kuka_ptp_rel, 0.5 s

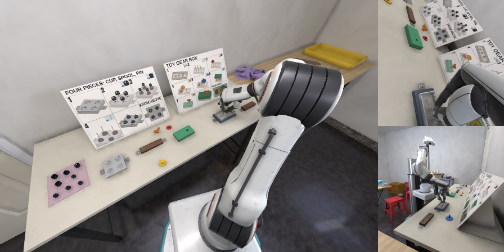R joints 42 19 102 29 78 -154, 568 -228 51, 27 -3 -96, 48 87 11, 0, tips 21 55 177, 23 75 179, 9 62 100, -14 57 89, -31 56 81. Torso joints 358. Base. Head -15 49. Camera 17 136 622, 64 -17 -75, -25 -97 0

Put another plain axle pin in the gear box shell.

PTP_REL {A1 0.03, A2 0.43, A3 0.40, A4 0.50, A5 -0.63, A6 -0.51}
